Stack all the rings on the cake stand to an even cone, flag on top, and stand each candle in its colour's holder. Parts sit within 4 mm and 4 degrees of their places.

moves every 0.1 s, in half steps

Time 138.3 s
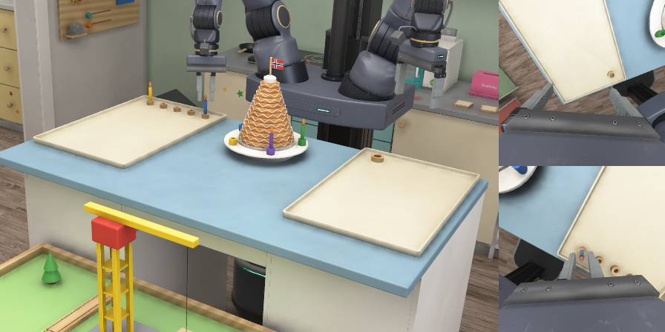C522 R478656754501598482400500492022e484531804 L604618655500600500451500587109e625531726

R500518502
R500508502
hold
hold
R500498502500500500485
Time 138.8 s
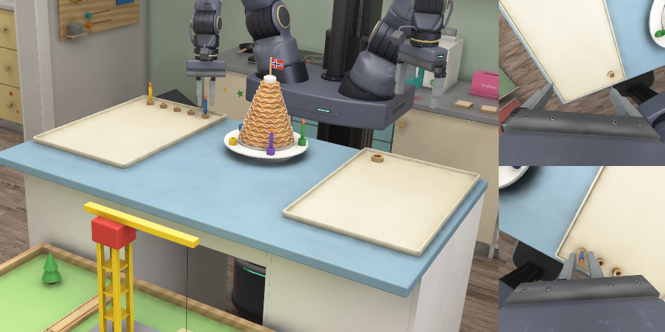C522 R478658754501598483400500492022e483532801 L605618655500600500451500587109e625531726

hold
hold
hold
hold
R500500502500500500497
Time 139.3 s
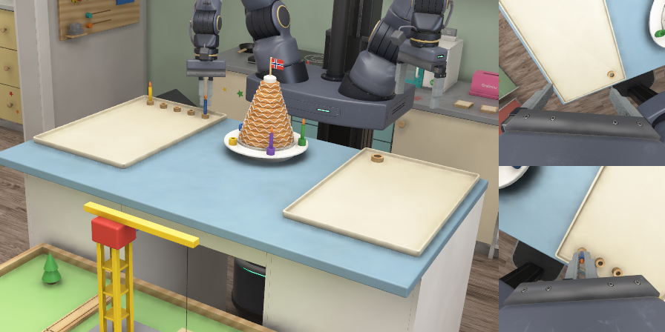C522 R478658754501598483400500492008e483532801 L605618655500600500451500587109e625531726

R500498502
R500486502
R500472500
R500458502
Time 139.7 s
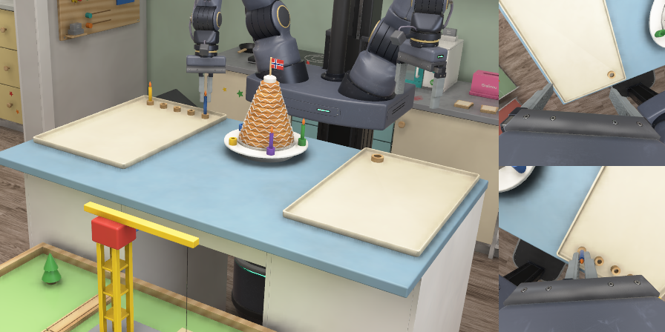C522 R478655754501599483400500492008e484531804 L604618655500600500451500587109e625531726

R502450500
R511444486500492500500
R524440469500484500500
R539442448500474500500
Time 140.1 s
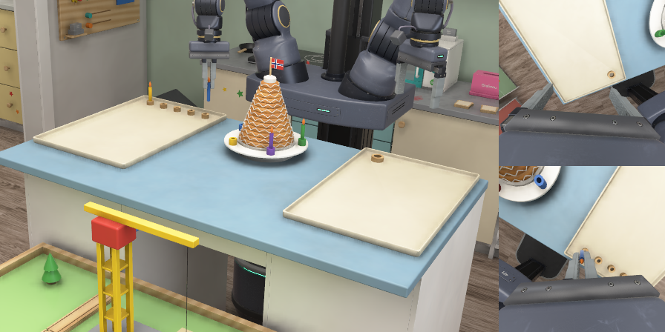C522 R481643749503599483401500485008e489528812 L605618655500600500451500587109e625531726

R552448431500468500500
R558460419500462498500
R559474417500462498500
R559488415500462500500
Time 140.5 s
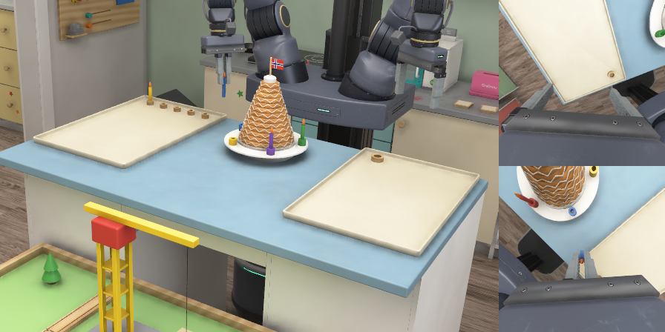C522 R493636732507599485409501459008e489529805 L604618655500600500451500587109e625531726

R559498415498462500500
R550512425498468500500
R541520437498474498500
R532526453500480498500
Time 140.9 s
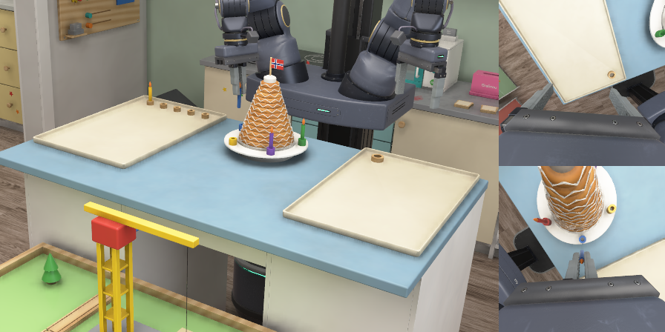C522 R503639717511598486420501440008e487533789 L605618655500600500451500587109e625531726

R520528468500488500500
R513526481498494500500
R506522491498498500500
R502516500
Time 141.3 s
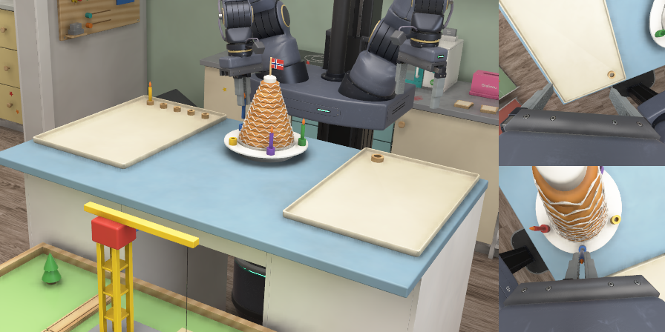C522 R506644713511598487423500436008e486536780 L605618655500600500451500587109e625531726

R500512500
R500508502
R498504502
hold
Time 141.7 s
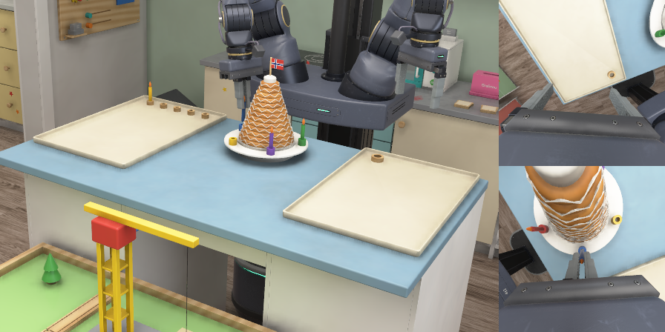C522 R505646713511598487423500436008e486537779 L605618655500600500451500587109e625531726

R500500502
hold
hold
R498510502
R498522502
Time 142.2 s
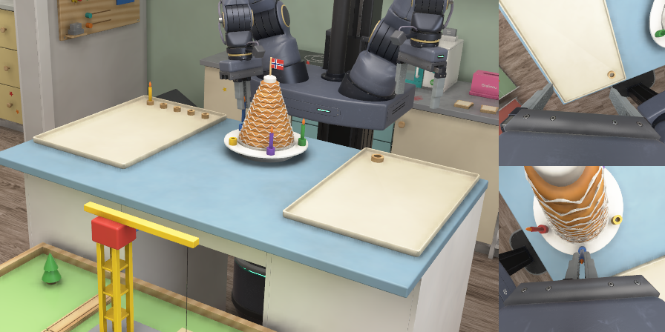C522 R506647713511598487423500436008e486537778 L605618655500600500451500587109e625531726

R498526502
R501522504
R500514502
R500508502500500500511
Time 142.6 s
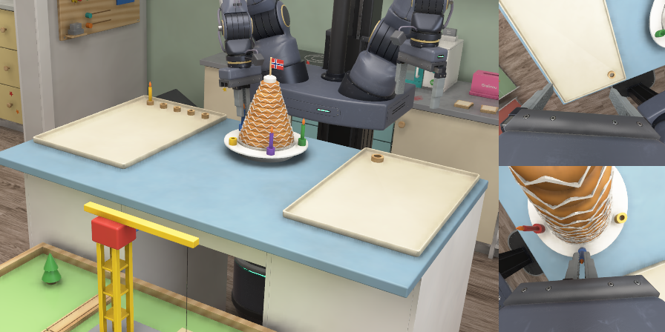C522 R505651713511598487423500436008e485539776 L605618655500600500451500587109e625531726

R500504502
hold
hold
R498496502
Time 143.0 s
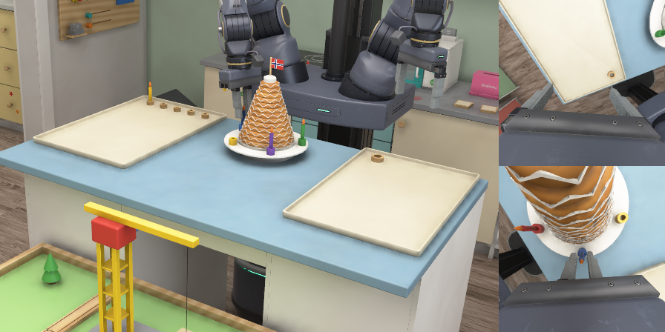C522 R505652713511598487423500436019e485539775 L605618655500600500451500587109e625531726

R498480502
R497460505
R485448519500498500500
R470446536500496500500
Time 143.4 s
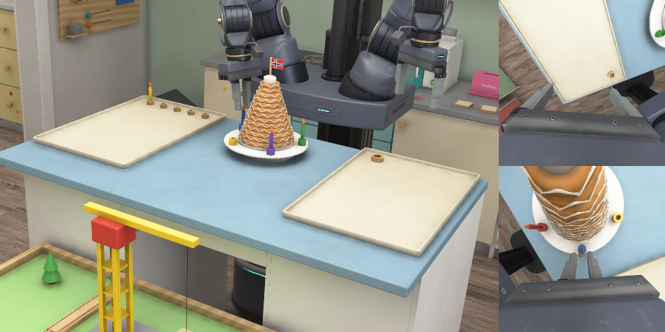C522 R504645714511598487423500436019e485536781 L605618655500600500451500587109e625531726

R450452555500494500500
R434458570500490500500
R423466576500488500500
R422474579500488500503
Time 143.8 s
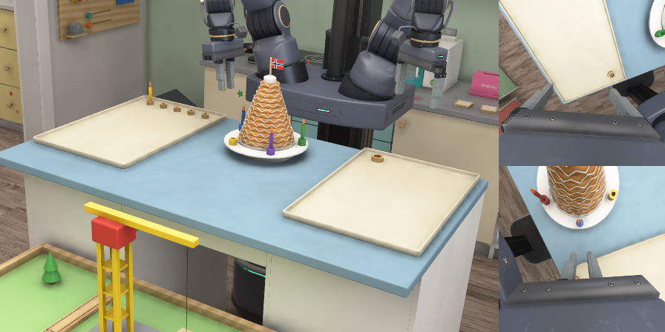C522 R491636727512598487428500431019e483532798 L605618655500600500451500587109e625531726

R418482579500488500500
R420488579500486500500
R417494577500486500500
R415498578500486500500
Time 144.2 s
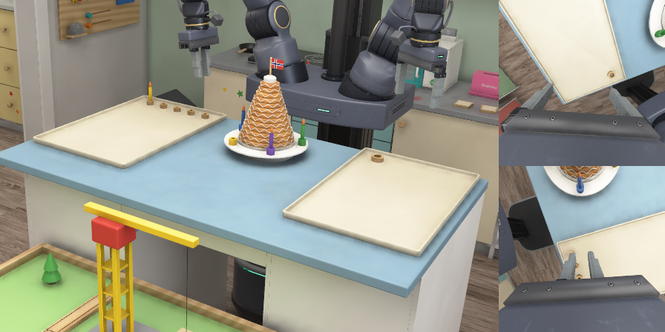C522 R474633744513598488434500425022e485530812 L605618655500600500451500587109e625531726

R415504578500486500500
R417508577500486500500
R417514577500486502500
R415518578500488502500
